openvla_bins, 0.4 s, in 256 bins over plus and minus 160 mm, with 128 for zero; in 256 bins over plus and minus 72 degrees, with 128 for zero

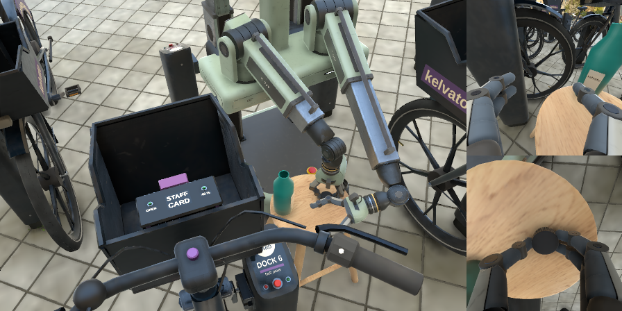R 331 145 1430, 7 68 73, 97 13 -22, 31, tips 0 -25 144, 12 25 146, -12 23 146. L 272 202 1263, -94 32 16, -13 -72 68, 92, tips 0 55 146, 12 -54 147, -12 -54 147. Camera 1639, -8 -68 -73

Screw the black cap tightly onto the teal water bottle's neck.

127 125 124 128 127 127 33 128 130 128 128 127 128 128 127 128 128 128 128 128 128 128 187 128 128 128 128 128 128 128 128 128
